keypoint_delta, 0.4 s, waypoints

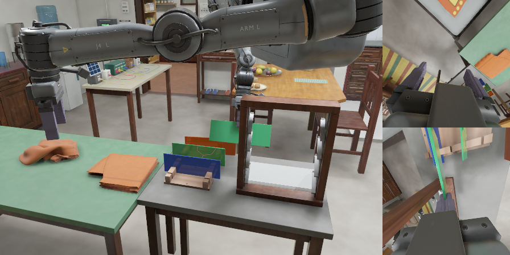R 207 523 1222, -11 92 -39, 27 40 88, 4. L -353 295 702, 0 100 0, -22 0 98, 94. Base. Camera 1527, -1 40 92, 100 2 0

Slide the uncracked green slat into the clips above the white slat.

R665501505482444436476452420 L500500500 B500500500
